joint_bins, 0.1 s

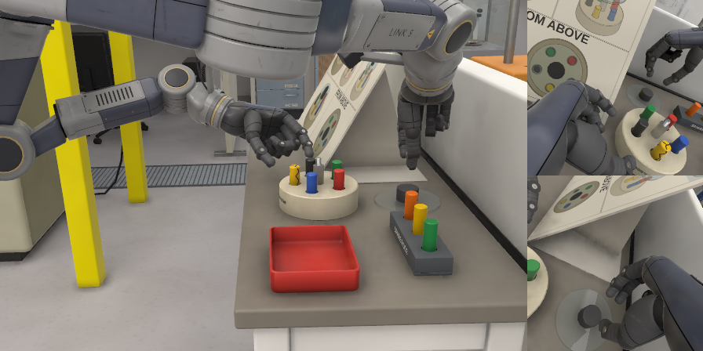R joints 14 78 -88 48 107 -52 -47, 630 10 78, 4 4 -100, 34 94 5, 28, tips 15 25 124, 24 68 125, 6 68 125, -10 40 66, -22 39 59. L joints 16 -12 -7 112 46 -50 16, 463 109 60, 30 -79 -53, -94 -34 -3, 38, tips 15 -11 125, 15 -83 126, 6 -44 74, -10 -40 66, -21 -39 59. Torso joints 651. Base. Camera 301 -734 332, 13 93 -34, 99 -15 -3

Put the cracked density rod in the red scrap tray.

141 134 116 159 112 148 163 62 128 128 128 128 126 128 128 127 128 128 128 128 128 128 128 128 128 128 128 128 128 129 100 128 128 128 128 128 128 128 128 128 128 128 128 128 128 128 127 128 128 128
